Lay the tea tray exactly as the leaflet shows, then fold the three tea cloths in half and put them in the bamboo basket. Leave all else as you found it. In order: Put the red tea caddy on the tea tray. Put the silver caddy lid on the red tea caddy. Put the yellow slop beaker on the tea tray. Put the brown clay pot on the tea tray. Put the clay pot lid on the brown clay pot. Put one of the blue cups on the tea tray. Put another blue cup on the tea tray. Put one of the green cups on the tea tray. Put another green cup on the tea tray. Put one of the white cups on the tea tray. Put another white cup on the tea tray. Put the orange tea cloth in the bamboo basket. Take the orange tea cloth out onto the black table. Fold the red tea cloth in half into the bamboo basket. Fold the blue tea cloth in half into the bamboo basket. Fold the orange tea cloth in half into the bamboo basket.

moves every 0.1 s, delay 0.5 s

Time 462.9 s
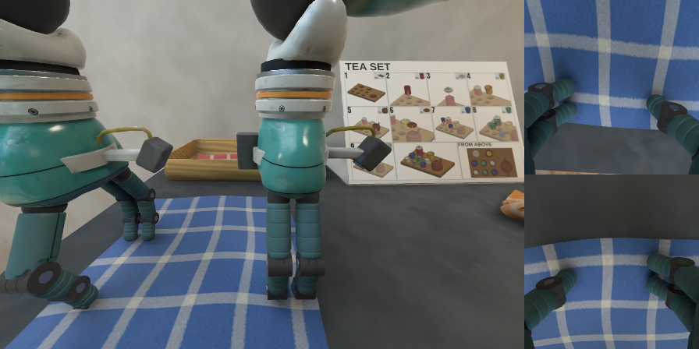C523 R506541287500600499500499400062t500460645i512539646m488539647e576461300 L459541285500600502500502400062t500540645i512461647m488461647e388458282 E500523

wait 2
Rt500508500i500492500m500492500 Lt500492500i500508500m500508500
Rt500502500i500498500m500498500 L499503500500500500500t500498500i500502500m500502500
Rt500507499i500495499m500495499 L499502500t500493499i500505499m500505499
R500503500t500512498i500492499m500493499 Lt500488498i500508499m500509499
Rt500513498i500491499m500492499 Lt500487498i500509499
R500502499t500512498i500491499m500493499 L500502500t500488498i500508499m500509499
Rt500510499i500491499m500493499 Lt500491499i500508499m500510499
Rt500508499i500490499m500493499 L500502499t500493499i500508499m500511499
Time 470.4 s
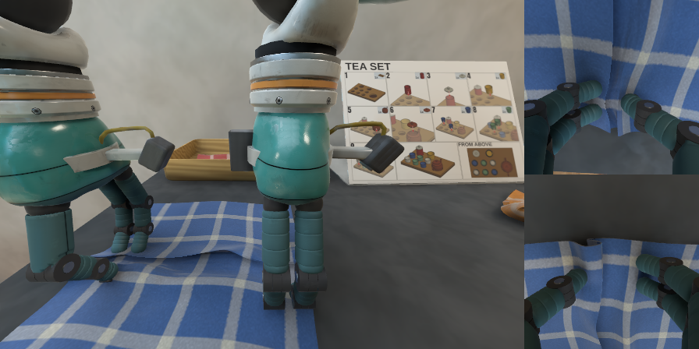C522 R503536285500600499501499400043t500470645i512529646m488530646e573457302 L457537287500600502501502400016t500517645i512484646m488484646e386454284 E500523

R500501500
R500502500
R500503500
R500503500
R500504500
hold
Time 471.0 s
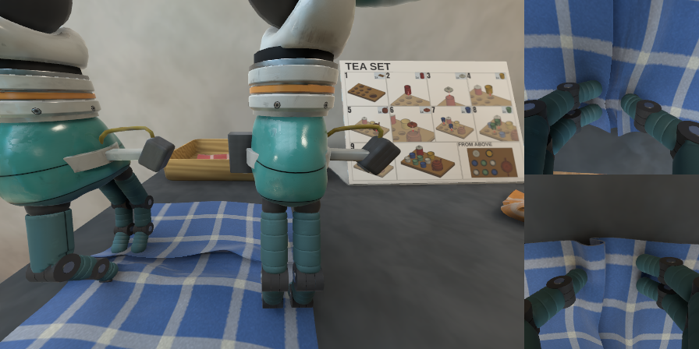C522 R503537286500600499501499400043t500470645i512529646m488530646e573458302 L457537287500600502501502400016t500517645i512484646m488484646e386454284 E500523

Ri500500501
R500503500
Rt500499501
Ri500501501m500499501
hold
Ri500501501
hold
Rt500501500i500499500m500499500
R500503500t500506499i500496499m500495499
Rt500510498i500493499m500492499
Rt500512497i500491498m500491498
Rt500511497m500492498
Rt500508498i500491498m500493498
Ri500492499
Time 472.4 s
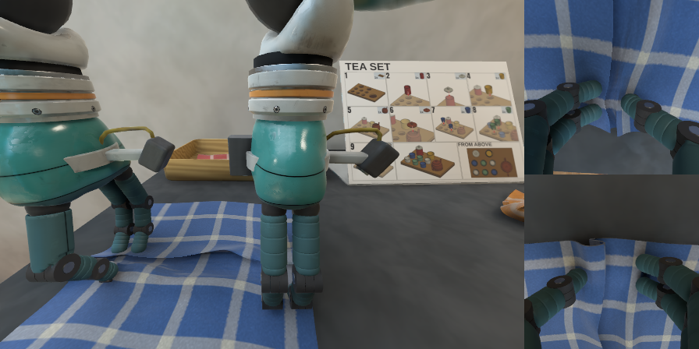C523 R505541284500600499500499400042t500470646i512529646m488529647e575462300 L459541285500600502501502400016t500517645i512483646m488484646e388458283 E500523

Rt500500501i500494500m500498501
Ri500497500m500500501
Rt500497502i500498501
Rm500501501
R500502502499499500500t500496502i500499501m500502501
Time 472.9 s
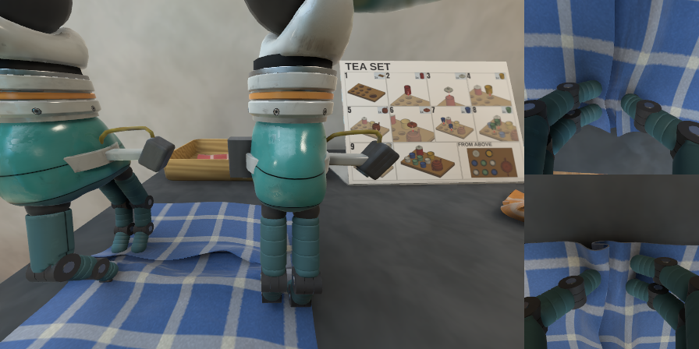C522 R503538286500600499501499400020t500483642i512522645m488518644e572458302 L457537287500600502501502400016t500517645i512483646m488484646e386454284 E500523

R499502502497500500500 L501502501
L501503501
R499503501499500500500
hold
hold
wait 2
